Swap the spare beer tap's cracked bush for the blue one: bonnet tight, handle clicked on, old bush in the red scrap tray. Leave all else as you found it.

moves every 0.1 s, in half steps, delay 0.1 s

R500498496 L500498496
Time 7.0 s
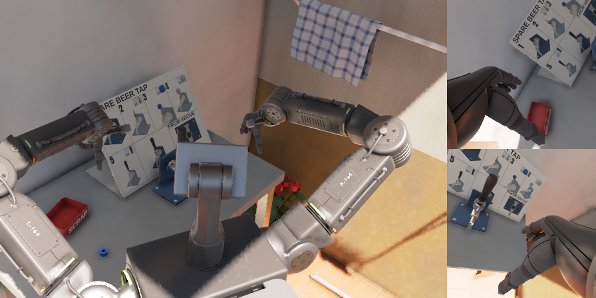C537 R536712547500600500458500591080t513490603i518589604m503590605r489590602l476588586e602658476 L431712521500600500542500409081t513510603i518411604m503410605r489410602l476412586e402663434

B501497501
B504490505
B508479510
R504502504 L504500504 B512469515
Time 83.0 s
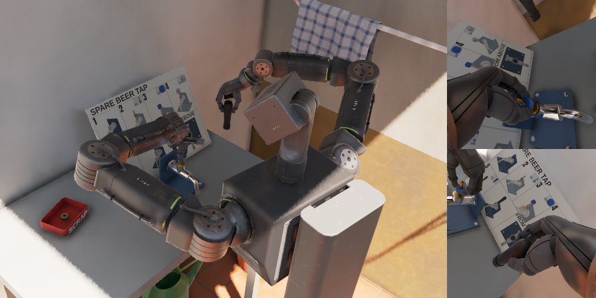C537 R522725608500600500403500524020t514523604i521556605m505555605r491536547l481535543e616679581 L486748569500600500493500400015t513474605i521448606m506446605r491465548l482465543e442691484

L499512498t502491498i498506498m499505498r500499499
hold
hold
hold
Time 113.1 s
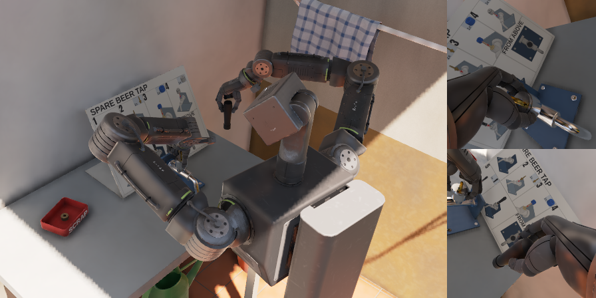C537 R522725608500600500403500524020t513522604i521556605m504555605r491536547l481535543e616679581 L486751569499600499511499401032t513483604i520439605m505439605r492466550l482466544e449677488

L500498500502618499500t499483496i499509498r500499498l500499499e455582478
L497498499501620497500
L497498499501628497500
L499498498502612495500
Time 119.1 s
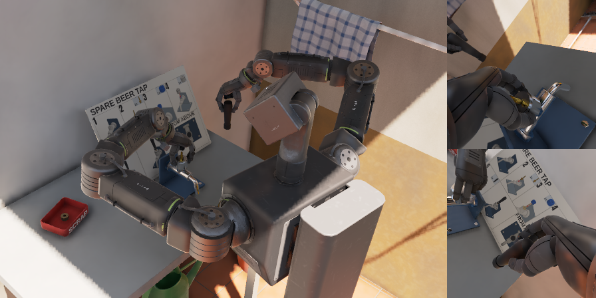C537 R522725607500600500403500524020t513522604i521556605m504555605r491536547l481535543e616679581 L486751569500600500415500448032t513484605i520440605m505439605r491464547l482465543e443700488

L501498497501498502500t500495499i500502499m500502499
L501498497499494503500t500500499i501500500m500500499
L501498497501474502500t500501500i500499500m500499500
L499498498500448500500t500501500i500498500m500498500e494464483
L499498498500422500500t500501500i500497500m500498500
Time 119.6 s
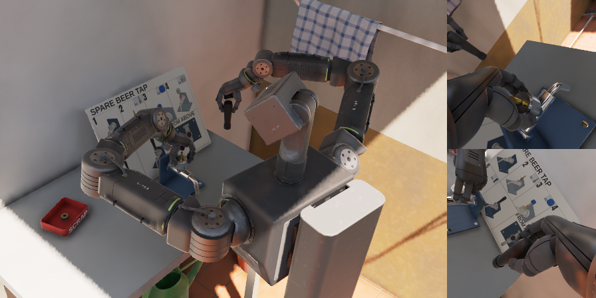C537 R522726608500600500403500524020t513522604i521556605m504555605r491536547l481535543e616679581 L486751569499600500419499441036t513486604i521438605m505438605r491464547l482465543e442697487

L501498497500404500500t500502500i500497500m500497500e513398487
L500498496502394499500i500497500m500498500r500501501
L502498495502392499500t500501500r500500503l500500502e533410508
L502498495502390499500i499499500r500501503l500502504e529452517
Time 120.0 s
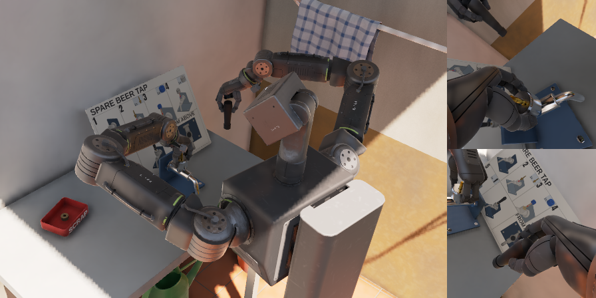C537 R522725607500600500403500524020t513522604i521556605m504555605r491536547l481535543e616679581 L486751569499600499462499407041t513488604i521435605m505435605r491465548l482465543e446680486

L501496497502382499500t500499500r500501506l501503504
L498496501504372500500l501501504
L498496501505362502500r500500504l501500503e556490566
L500496500504358503500m501499500r500500502e579484581
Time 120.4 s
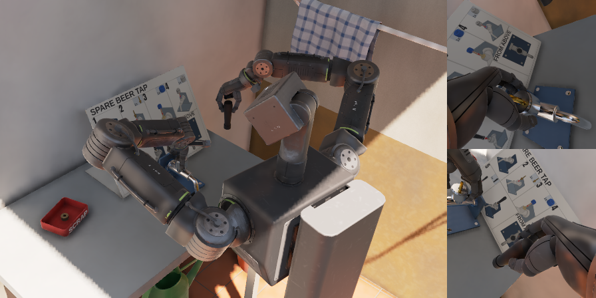C537 R522725608500600500403500524020t513522604i521556605m504555605r491536547l481535543e616679581 L486751569500600499530499405040t513487604i520434605m505435605r492466554l482467548e452677492

L501498497501356502500e607464585
L500498496501358502500e620464583
L500498496499358503500e631470578
L499496494499358503500e644472569
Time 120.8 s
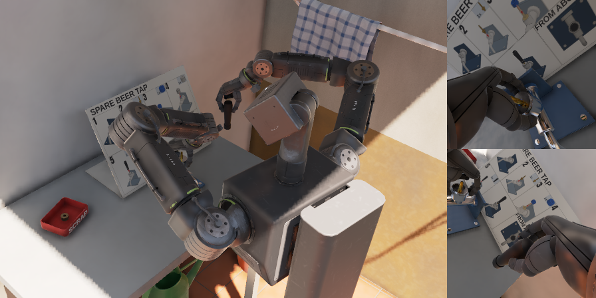C537 R522725608500600500403500524020t513522604i521556605m504555605r491536547l481535543e616679581 L486751569501600501591500458041t513487604i520434605m506434605r492466555l482467550e469672505

L502496495499390503500e624480552
L505494497501434502500
hold
hold
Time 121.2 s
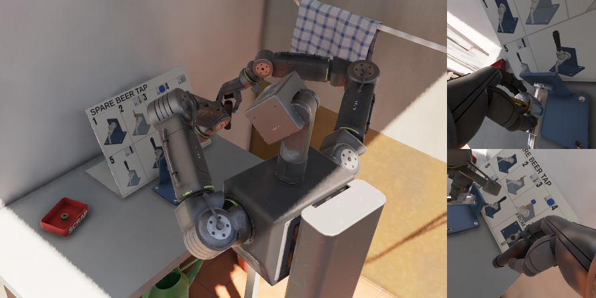C537 R522725608500600500403500524020t513522604i521556605m504555605r491536547l481535543e616679581 L486751569499600501599501514041t512488604i520434605m506434605r492466555l482467550e485669511

L500500496
hold
hold
L501500497500502500500t500499500i500501500m500501500
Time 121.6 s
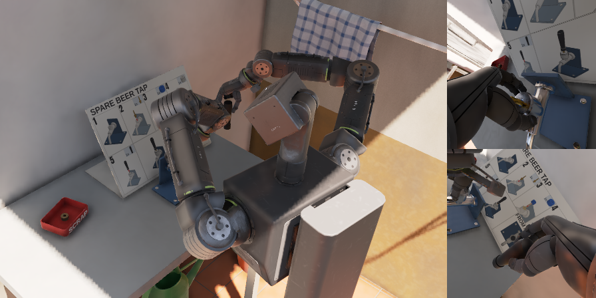C537 R522725608500600500403500524020t513522604i521556605m504555605r491536547l481535543e616679581 L486751569499600501599501516041t512487604i520434605m506434605r492466555l482467550e485669511

L500500496500504500500t500495500i500505500m500505500
L498498496500506500500
L498498496500510500500t500495500i500505500m500505500e487504497
L498498496500530500500t500501500i500505500m499500500e467508492
